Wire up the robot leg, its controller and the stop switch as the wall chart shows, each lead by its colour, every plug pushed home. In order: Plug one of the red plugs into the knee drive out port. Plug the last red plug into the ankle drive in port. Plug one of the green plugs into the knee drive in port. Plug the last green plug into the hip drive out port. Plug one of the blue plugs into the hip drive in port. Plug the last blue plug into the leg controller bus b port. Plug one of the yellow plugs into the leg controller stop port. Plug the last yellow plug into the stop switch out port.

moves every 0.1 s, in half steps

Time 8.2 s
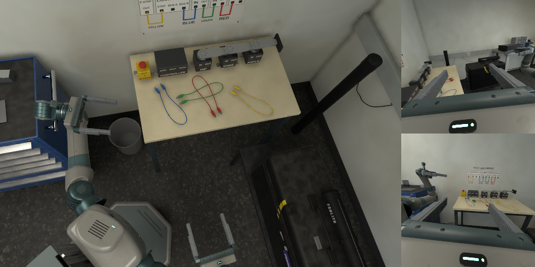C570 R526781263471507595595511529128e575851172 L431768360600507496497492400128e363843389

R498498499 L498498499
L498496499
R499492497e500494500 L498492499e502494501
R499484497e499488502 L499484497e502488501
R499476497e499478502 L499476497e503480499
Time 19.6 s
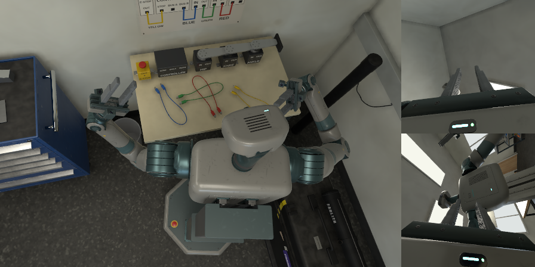C570 R590736360434469432521580443046e678792341 L457689357553416513417446486043e456821331

R531510515406420546500e382610482 L358548524445504430500e548540341
R535508545408426554492 L359560526446498433491e538526334
R537512578410440562500 L361574527447492436500
R533518605411452565500 L364584525446490440500
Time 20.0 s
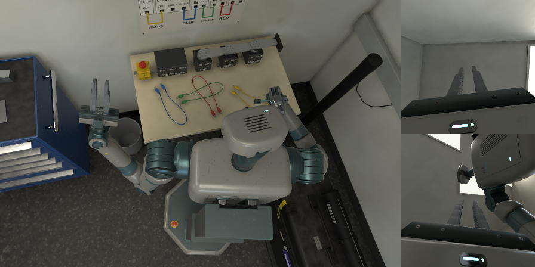C570 R596738367482418445533547418029e659808337 L432700362516411543402482498026e463826305

R528528630411466560500 L367596520447486443500
R521538647411478556500 L372606515447484447500
R513548661410488546500 L378616509445480451500
R503558669410496537500 L384624502443480454500
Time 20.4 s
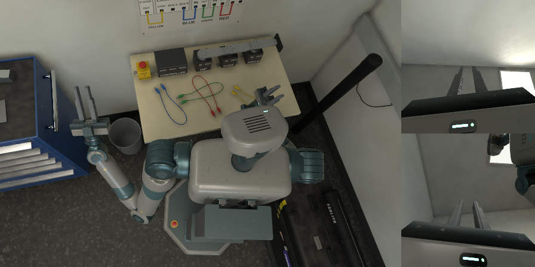C570 R599744390513401489535515407029e642819330 L412717364488427567401509491026e463822274

R493568672410502525500 L391632494443478459500
R484576672410506514500 L397638483441478462500
R474584669412508501500 L404642476441478467500
R464590666414508490500 L411644466440478468500
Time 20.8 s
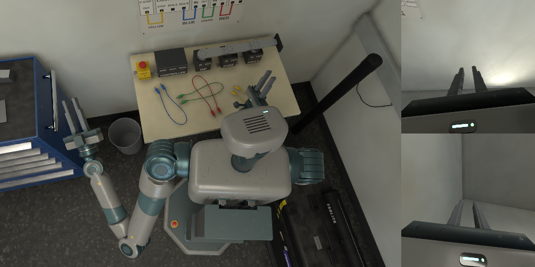C570 R596756417521409534532473409029e631824325 L395738362467456583406523475026e458804241

R455596658416508478500 L418646454438478472500
R449598648420506471500 L426642447439480475500e438302365
R456582615434504470500 L443616450448486482500e446326401
R466564582451502473500 L461584460461490487500e460372436
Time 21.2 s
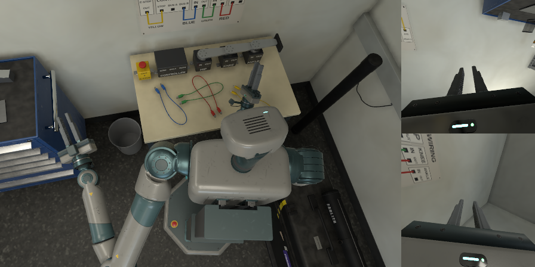C570 R588771438512427567524436426029e625825322 L384760355455487588412525459026e450776219

R473546556465500476500 L475560470473494492500e479420463
R477536545473498478500 L482548474476494493500e496456479
R480534539477498480500 L484544475478494494500e508480486
R481534538477498480500 L484542475478496494500e512492491
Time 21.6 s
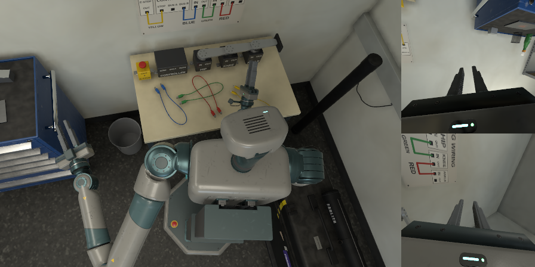C570 R584777446504437577516424437029e624826321 L381768351451501587415522453026e448766215

R480534535477498480500 L485544473478496494500e516498493
R477536533479498477500 L486544472478498494500e518500492
R475538532480498475500 L488544468477498496500e520502493
R475540532480496475500 L488544468477498496500e517502494
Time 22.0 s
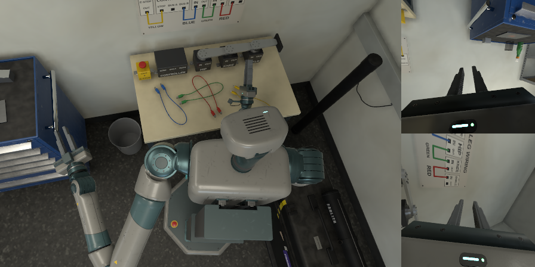C570 R580783451496446584506416446029e623826320 L378775346450513586416519449026e450766213

R475540532478496474500 L491544467475498495500e516500493
R473540531478496474500 L489544466475500495500e514500496
R467552534475492463500 L486558455469500494500e516500495
R453570538470488447500 L481576439458502493500e517500494
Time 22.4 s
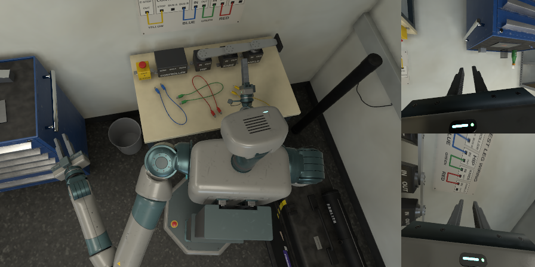C570 R575790457485458590493410457029e621826320 L375783340450527583417513446026e453766212

R445588540466482430500 L481592420447504493500e516498493
R438600532466474414500 L483602403438510493500e513496493
R441608520470466403500e463502509 L488606390431518491500e505494496
R451612502475458394500 L493602381427526491500e494494499
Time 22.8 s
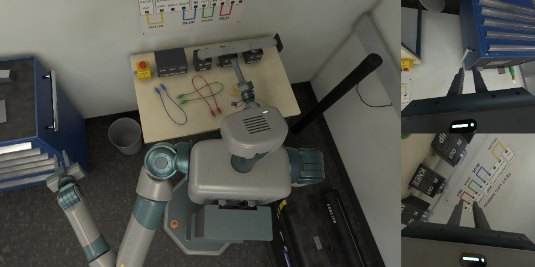C570 R565805462460487591456416468029e615827320 L372800325456554572414499448026e455765211

R464612487481450391500 L500596378425534490500e480492503
R484606468488442390500 L504584378427546491500e466490508
R501596453494436391500 L508572383430558490500e452488512
R521586438500430394500 L511560391433572488500e434486520
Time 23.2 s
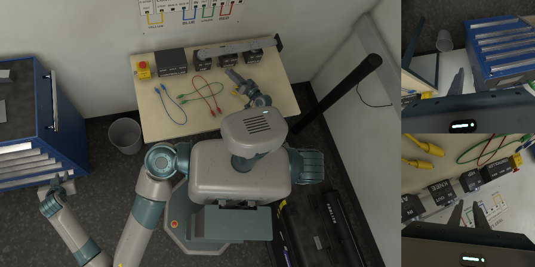C570 R561821457437523575427450454029e631823328 L373813307475581554404488474026e452764212

R538574428503426401500 L511546403441582487500e422496532
R555560423506424412500 L508530420452590487500e417512545
R564546423506428423500 L507516439464590487500e419526555
R563532432506436437500 L504504461477582487500e427536560
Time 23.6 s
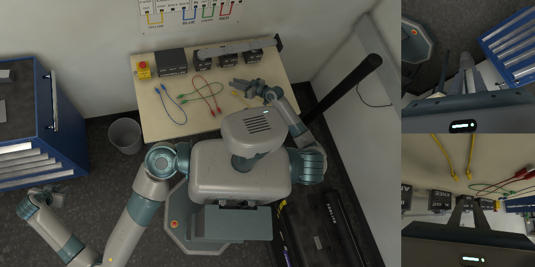C570 R568831446431553550435487425029e658807340 L374818295503593537403494523026e441766218

R556522442504448452500 L502498476485568489500e438536557
R542512457502462467500 L500496488493550492500e450522543
R531506469500474479500 L498496495496534495500e465508526
R519502483500484488500 L499496497
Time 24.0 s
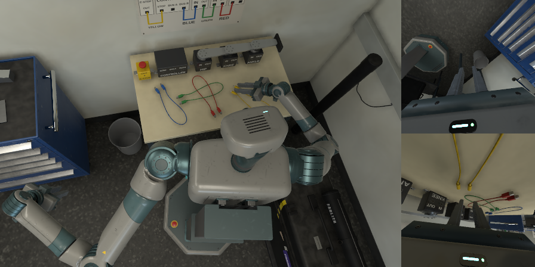C570 R575833440433565537451499413029e668798345 L374818293517594530413499549026e433770225

hold
hold
R502498497
hold
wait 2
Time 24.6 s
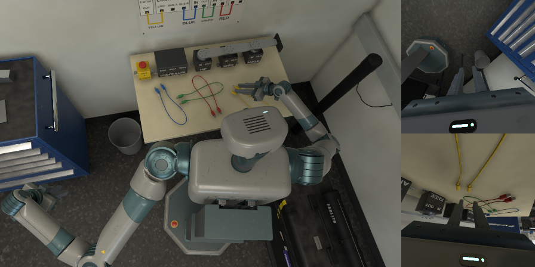C570 R576833439434566536453500412029e669796346 L374818293517594530414500551026e431770225

hold
hold
L502498497
hold
hold
R502498497
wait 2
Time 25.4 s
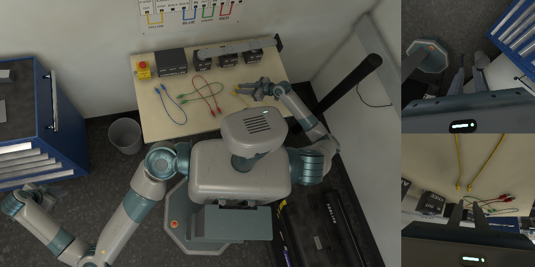C570 R576833439434566536453500412029e669796346 L374818292517594530414500551026e431770225

hold
R502498501 L503498499
R501498503502498501500
R499498502502496501500
R499498502
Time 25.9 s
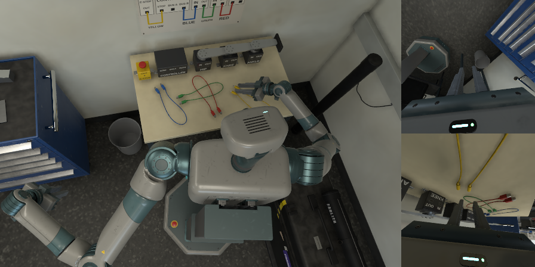C570 R575833440433565535454500411029e669796346 L374818293517594530414500551026e431770225

R500498500500496500500
hold
hold
hold
hold
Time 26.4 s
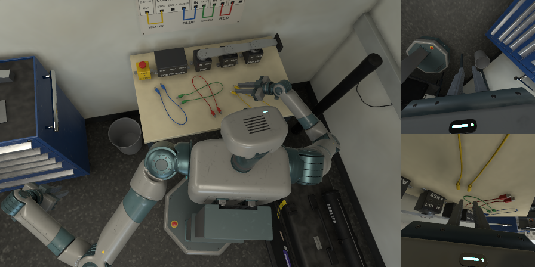C570 R575833440433565534455500411029e669796347 L374818293517594530414500551026e431770225

R500508500
R496522503
R491546504500502500500
R489564508
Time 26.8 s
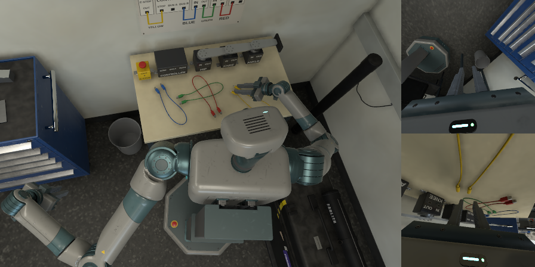C570 R575836440433565534455500411029e668797347 L374818293517594530414500551026e431770225

R490570506 L501498498
R493562505
R496544503
R498528499
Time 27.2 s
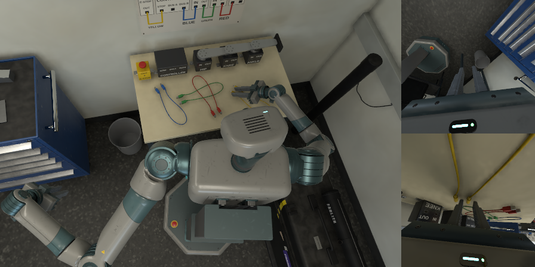C570 R573846441433565535454500411029e664800346 L374818293517594530414500551026e431770225

hold
hold
hold
R503498499500502500471
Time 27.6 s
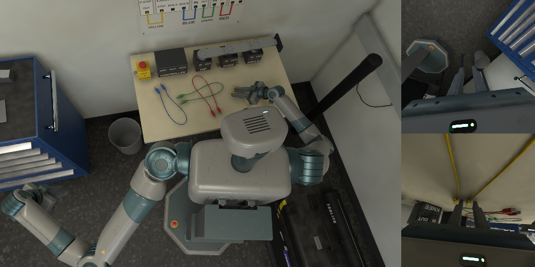C570 R573848441433565535454500411028e664801346 L374818293517594530414500551026e431770225

hold
hold
R501498498
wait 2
R499488493500498500500
R499474486500494500500
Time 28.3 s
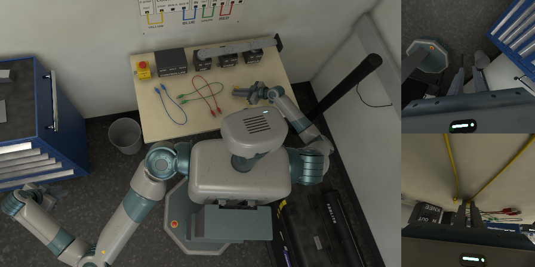C570 R573848441433566535454500411013e664801346 L374818293517594530414500551026e431770225

R497458464500484500500
R494452441500472500500
R492460413499456502500
R490474391499442502500
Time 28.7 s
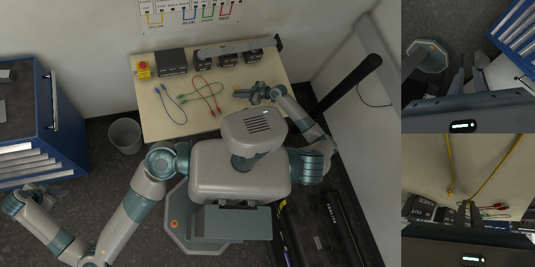C570 R572841434430566527465501406013e668798346 L374818293517594530414500551026e431770225

R486486378499434502500
R486496370499430502500
R485508375499434502500
R489522386499440502500
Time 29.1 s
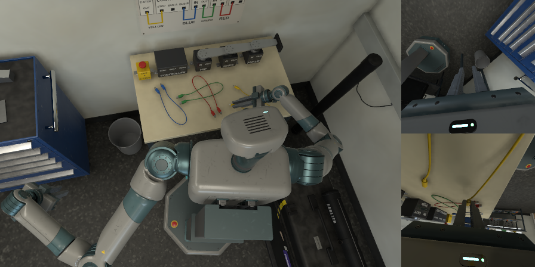C570 R570840415425566501499500400013e671795346 L374818293517594530414500551026e431770225

R491534410499456502500
R494538437500470500500
R497534464
R500524484500494500515
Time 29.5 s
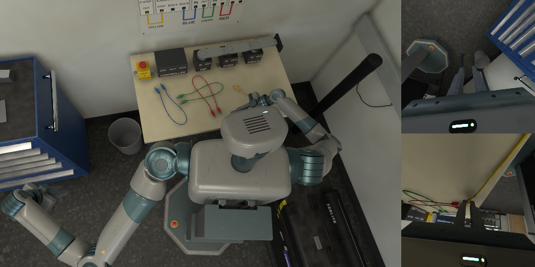C570 R569846403426565486519500402013e670796346 L374818293517594530414500551026e431770225

hold
hold
hold
hold
R503490499
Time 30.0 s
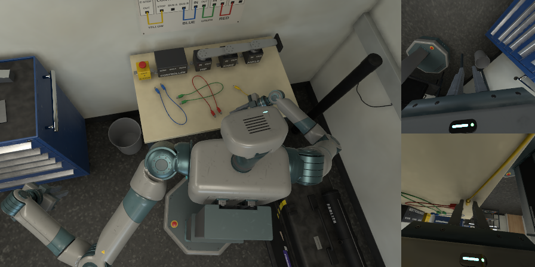C570 R569848403426565485520500402028e670796345 L374818293517594530414500551026e431770225

R504476500
R507446499
R511420501
R513402501
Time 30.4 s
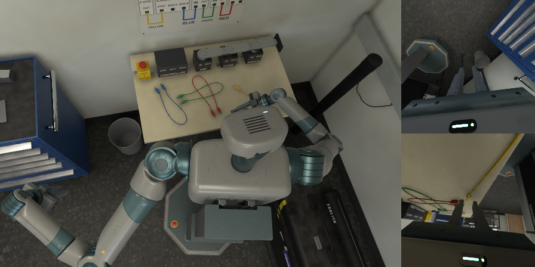C570 R569841403426565485520500402028e672794346 L374818293517594530414500551026e431770225

R513398501
R512414500
R510438499
R504464500
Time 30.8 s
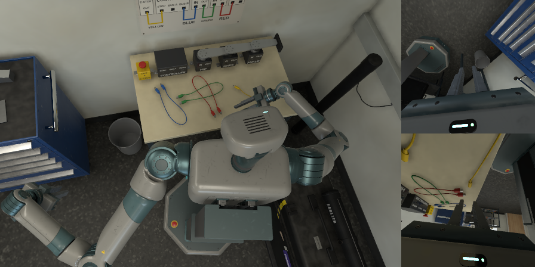C570 R571827403426566486519500402028e676789348 L374818293517594530414500551026e431770225

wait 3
R501498498
hold
hold
R504498509500504500500
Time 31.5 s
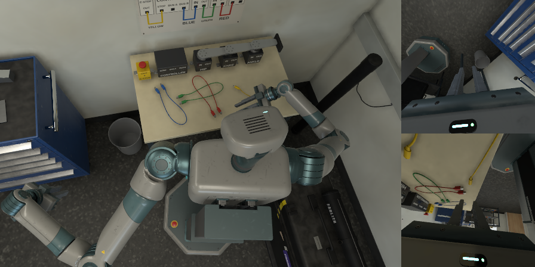C570 R571825403426565485520500402028e676788349 L374818293517594530414500551026e431770225

R507498525500512500500
R513498555500528500500
R519498584500544500500
R525500610502558501500
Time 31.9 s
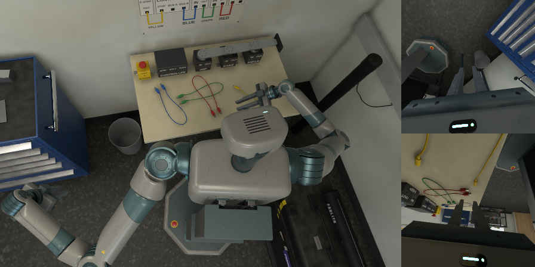C570 R572825410425565494508500400028e676788348 L374818293517594530414500551026e431770225

R529500629502566501500
R531506637502568501500
R531512637501564503500
R529526629502556501500
